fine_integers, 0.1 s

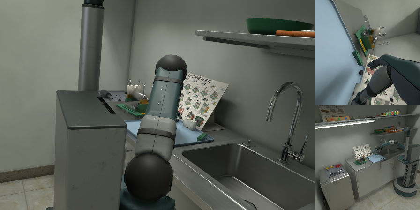R 478 637 1007, 54 9 -84, -1 99 10, 96, tips 15 -13 123, 21 106 124, 4 106 126. Base. Camera -186 -495 1371, 43 87 -25, 90 -41 12
47797,63706,100738,304,25708,1338,9600,1497,-1255,12289,2084,10584,12409,413,10628,12553,0,0,0

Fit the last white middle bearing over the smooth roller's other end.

51482,63659,100205,-605,24704,909,9600,1527,-1321,12269,2076,10605,12449,418,10647,12550,9,0,-6
